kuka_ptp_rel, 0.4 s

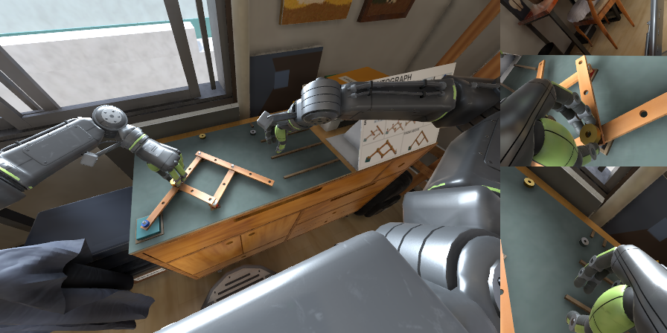R joints 116 68 -109 134 65 -72 71, 417 -239 135, 0 0 -100, 100 -1 0, 30, tips 15 24 124, 24 69 126, 6 69 125, -10 41 66, -21 39 59. L joints 85 30 -91 75 130 -82 -88, 457 84 56, -7 -8 -99, 61 79 -10, 17, tips 15 -28 124, 25 -60 125, 6 -58 124, -10 -40 62, -21 -39 56. Torso joints 353. Base. Head -21 51. Camera 93 -29 496, 58 -23 -78, -36 -93 0

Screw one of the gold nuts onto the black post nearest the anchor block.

R: PTP_REL {A1 0.22, A2 -0.02, A3 0.15, A4 -0.11, A5 0.39, A6 -0.13, A7 -0.21}
R: GRIP(29.7)
L: PTP_REL {A1 1.28, A2 4.79, A3 -1.87, A4 6.87, A5 -0.70, A6 10.44, A7 12.44}
L: GRIP(1.3)
L: SET_thumb({thumb_x 0.9, thumb_y -0.4, thumb_z -0.2})
L: SET_ring({ring_x 0.1, ring_y -0.3, ring_z -3.9})
L: SET_little({little_x -0.2, little_y -0.1, little_z -2.3})
SET_torso({t1 -1.9})
